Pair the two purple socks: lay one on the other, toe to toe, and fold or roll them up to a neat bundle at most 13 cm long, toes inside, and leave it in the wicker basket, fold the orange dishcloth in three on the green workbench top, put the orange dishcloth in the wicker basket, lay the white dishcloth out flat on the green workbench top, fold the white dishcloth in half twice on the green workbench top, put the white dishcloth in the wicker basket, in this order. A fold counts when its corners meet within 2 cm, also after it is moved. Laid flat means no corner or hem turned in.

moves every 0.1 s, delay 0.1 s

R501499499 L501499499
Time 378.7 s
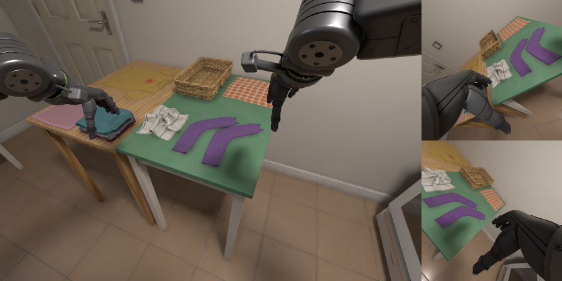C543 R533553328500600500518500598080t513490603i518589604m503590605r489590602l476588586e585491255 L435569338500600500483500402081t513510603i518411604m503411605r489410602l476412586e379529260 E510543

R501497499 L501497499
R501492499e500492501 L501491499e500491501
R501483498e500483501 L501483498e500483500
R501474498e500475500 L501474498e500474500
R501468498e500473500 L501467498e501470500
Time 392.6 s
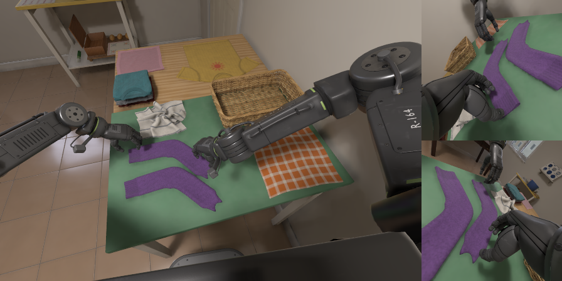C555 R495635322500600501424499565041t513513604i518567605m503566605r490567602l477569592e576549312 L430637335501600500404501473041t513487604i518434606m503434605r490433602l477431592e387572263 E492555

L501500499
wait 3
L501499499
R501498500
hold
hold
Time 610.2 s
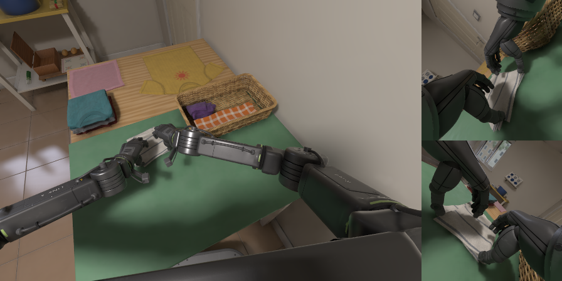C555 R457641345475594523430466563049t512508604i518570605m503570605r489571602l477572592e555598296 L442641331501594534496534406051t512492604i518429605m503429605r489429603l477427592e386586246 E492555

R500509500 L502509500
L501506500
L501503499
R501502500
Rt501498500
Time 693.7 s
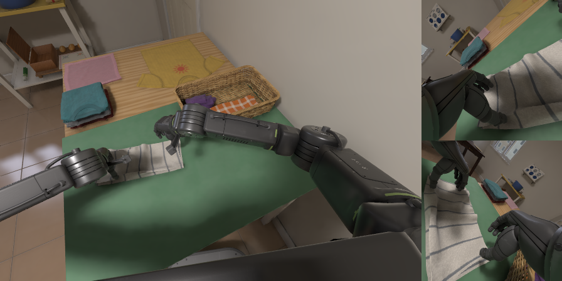C555 R464623336489599508420486559037t513514605i518564606m503564605r489564603l477566591e562588303 L422633315500600501553501415062t513498605i518423605m504423605r489422602l477421590e380575243 E492555

L501509499
L501506499
hold
hold
Lt500501500
Lt500504500i500497500m500497501r500498500l500498500
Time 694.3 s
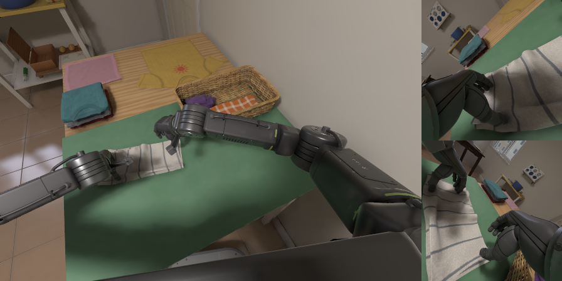C555 R464623336489599508420486559037t513514605i518564606m503564605r489564603l477566591e562588303 L422636315500600501554501416063t513498605i518423605m503423605r489422602l477421590e380577244 E492555

L500501500500501500500t500509500i500493500m500492501r500494500l500495498
L500501501500503501500t500510499m500491500
L500502503500505500500t500508499m500490500
L500502503500505500500t500505499m500492500
L500502503500505500500m500494500
L500502502500505500500t500501500
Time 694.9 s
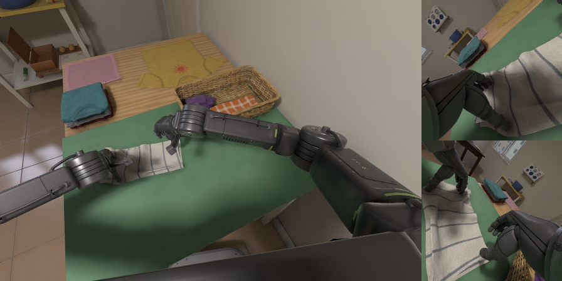C555 R464623336489599508420486559037t513514605i518564606m503564605r489564603l477566591e562588303 L422636316499600501551501414080t512508604i518416605m503416605r489416602l477416588e380576244 E492555

hold
Lt500499500
L501502500t501500500i500501500m500498500r500501500l500499500
Lt500493502i500505501m500503500r500506500l500503502
Lt500488503i500508501m500505500r500507500l500506503
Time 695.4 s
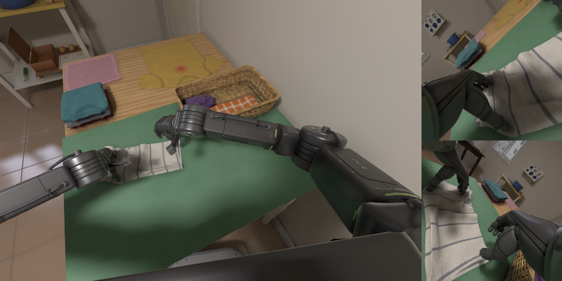C555 R464623336489599508420486559037t513514605i518564606m503564605r489564603l477566591e562588303 L422636317499600501547502412081t512509604i518416605m503415605r489416602l476415588e380576244 E492555

hold
Lt501491502i500504500
Lr500501500
L500502499t501495501r500501500l500501500
Lt501497501i500499500
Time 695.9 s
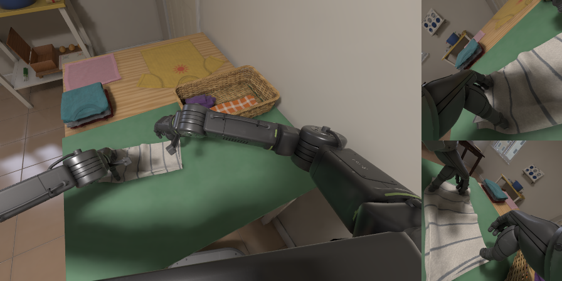C555 R464623336489599508420486559037t513514605i518564606m503564605r489564603l477566591e561588303 L422636317500600501547501412071t512504605i518422606m503419605r489423602l477422591e380576244 E492555

R501499498500499500500 L500495499t501498500r500501500l500501500
R501499497500498500500 L500487499r500501500e497491502
R502499495500496500500 L498480501501506500500t501499500e494486498
R503499494500495500500 L495478504502513500500t500503499i500495499m500497500r500493500l500496499e491481493
R503499493500495501500 L490481507502520500500l500493497
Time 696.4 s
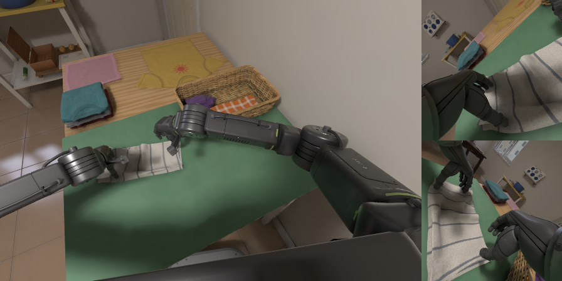C555 R465623335489599508419486556037t513514605i518564606m503564605r489564603l477566591e562587303 L422632317500600501544501410070t513502605i518421606m503419605r490424602l477423591e379574243 E492555

R502499493500495501500 L489486508503523500500r500493500
Li500498500
L496496502
hold
L501499500500501500500
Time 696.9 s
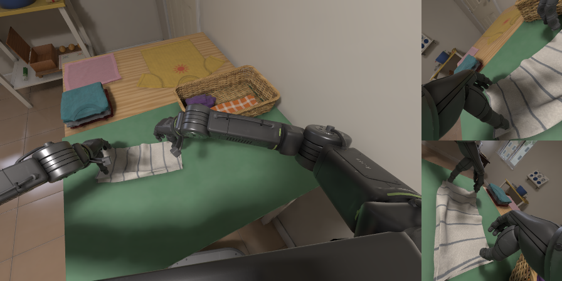C555 R465623333488599507416486552037t513514605i518564606m503564605r489564603l477566591e564587303 L418628320500600504523504403077t512505604i518416605m503416605r489416602l477419589e376567239 E492555

hold
L501500499
hold
hold
R502499496500498500500 L495496503502512500500
R503499493500496500500 L488493508503523501500
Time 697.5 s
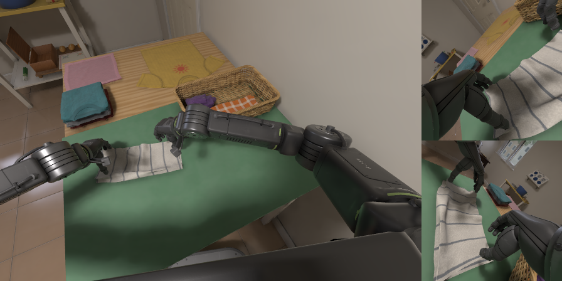C555 R465623333488599507416486552037t513514605i518564606m503564605r489564603l477566591e564587303 L418628320500600504522504402077t512505604i518416605m503416605r489416602l477419589e375567238 E492555

R503499492500494500500 L484490510504530501500
R503499492500494500500 L483490510504531500500
R502499493500495500500 L484490511504530500500
R502499494500496500500 L485491511504528500500
R502499495500497500500 L490493508504520500500
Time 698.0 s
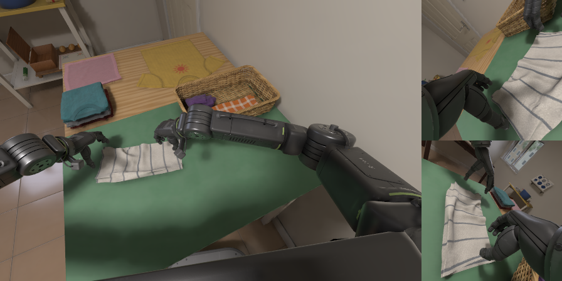C555 R466623330488599506412486546037t513514605i518564606m503564605r489564603l477566591e566586303 L412625324502600507480508402077t512505604i518416605m503416605r489416602l477419589e373560234 E492555

hold
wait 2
L501499499
hold
hold
R499501505501500501500 L502501502501501500500t500494500i500506500m500506500r500505500l500506502
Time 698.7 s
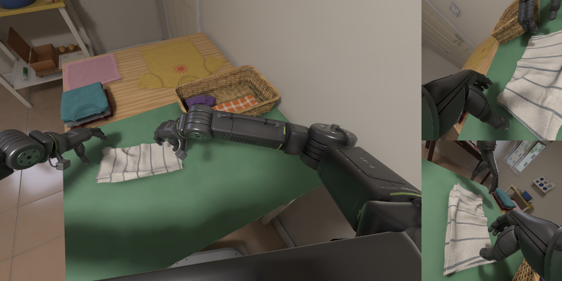C555 R466623330488599506411486544037t513514605i518564606m503564605r489564603l477566591e566586303 L409623326504599510467511406077t512505604i518416605m503416605r489416602l477419589e373559234 E492555

R497503510501500502500 L504502506502502499500t500488500i500512500m500511500r500511500l500511503
R496505514501500503500 L505503509503502499500t500488500i500512500m500512500r500511500l500513502
R495506516501500503500 L506503510504502499500t500488500i500512500m500512500r500511500l499508500
R495506516502500503500 L506503510504503499500t500499500i500501500m500502500l499500499
R494505516502500503500 L506503510504503499500t500494500i500503500m500501500r500507500l499499499
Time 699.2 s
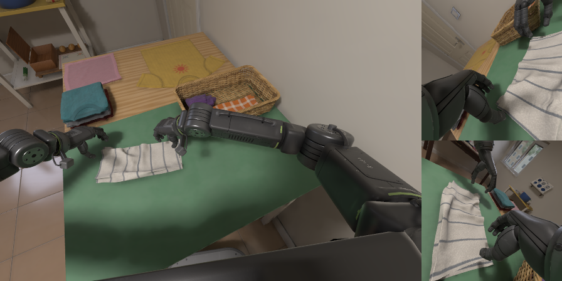C555 R464625334485599507412483544037t513514605i518564606m503564605r489564603l477566591e565586303 L411624329505599513465514407048t513491605i518431605m503431605r490429602l477434592e374560236 E492555

R495505515502500503500 L505503509504502499500t500499500i500502500m500502500r500502500l500500499
R495504514502500503500 L505503508504502499500t500496500i500505500m500505500r500504500l500502500
R496504513 L504503508504502499500t500496500i500505500m500505500
R496503512501500503500 L504502507503502499500t500498500i500501500m501500500l500501500
R497504511 L505502507503502499500t500493500i500503500m500501500
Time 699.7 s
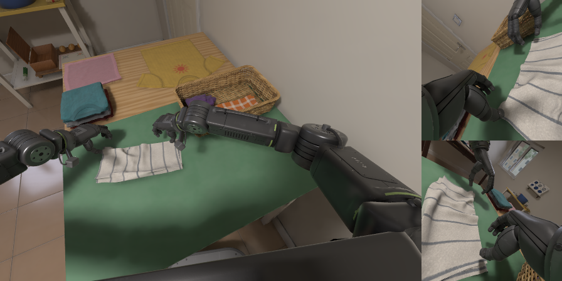C555 R461627341481598509412479543037t513514605i518564606m503564605r489564603l477566591e562587304 L412626333507598519462520410040t513487605i518435605m503434605r490435602l477434592e375563239 E492555

R498503510501500502500 L504502506t500499500i500501500
R498502508501500502500 L504501505502501499500t500496500i500503500m500503500
R498502507 L503501504502501499500t500501500i500501500
R499501504501500501500 L503500503
L502500501
